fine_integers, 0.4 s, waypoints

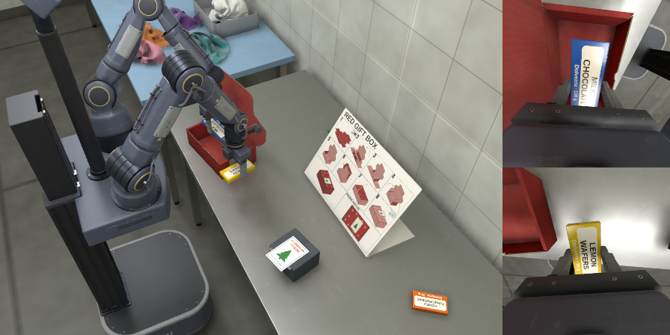R 411 -144 918, 0 0 -100, 21 -98 0, 54. L 425 88 921, -1 0 -100, -98 -21 1, 58. Base. Camera 28 -1231 2127, 26 64 -72, 91 -40 -3
41126,-14402,91753,31213,3286,5,5376,42452,8805,92141,24378,-19785,-96,5751,0,0,0

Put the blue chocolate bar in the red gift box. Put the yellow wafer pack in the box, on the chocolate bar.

41100,-14359,91751,31213,3287,-1,4906,42396,8762,82357,24339,-19903,-9,5360,-19,4,2
